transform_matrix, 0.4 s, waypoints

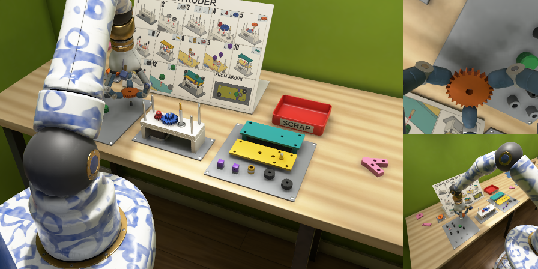R 567 155 39, 1 1 -100, 8 100 1, 45, tips 0 -32 135, 25 14 132, -27 14 132. Base. Camera -343 -363 694, 75 25 -62, 31 -95 -1
matrix: -0.996 0.084 0.012 0.567 0.084 0.996 0.007 0.155 -0.011 0.008 -1.000 0.039; gripper: 0.045; thumb: 0.000 -0.032 0.135; index: 0.025 0.014 0.132; middle: -0.027 0.014 0.132
base: 0.000 0.000 0.000

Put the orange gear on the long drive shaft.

matrix: -0.992 0.125 0.007 0.536 0.125 0.992 0.009 0.101 -0.006 0.010 -1.000 0.101; gripper: 0.030; thumb: 0.000 -0.025 0.132; index: 0.014 0.009 0.127; middle: -0.015 0.010 0.128
